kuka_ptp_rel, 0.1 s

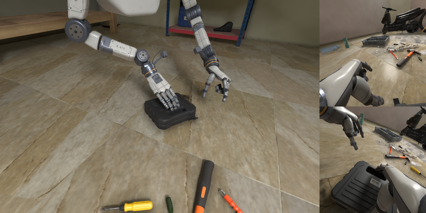R joints -11 16 -55 88 -42 -44 93, 272 12 69, 8 28 -96, 99 -11 5, 96, tips 15 -28 114, 21 121 114, 4 123 115, -13 123 111, -29 119 90. L joints 2 34 -39 80 -13 -5 83, 434 128 124, 25 -51 -82, -97 -9 -24, 55, tips 15 1 124, 15 -94 125, 6 -44 75, -10 -40 66, -21 -39 60. Torso joints 17. Camera 763 -429 490, -64 51 -57, 61 79 2

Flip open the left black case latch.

R: PTP_REL {A1 -1.38, A2 3.23, A3 1.76, A4 3.46, A5 0.52, A6 1.54, A7 1.33}
L: GRIP(54.2)
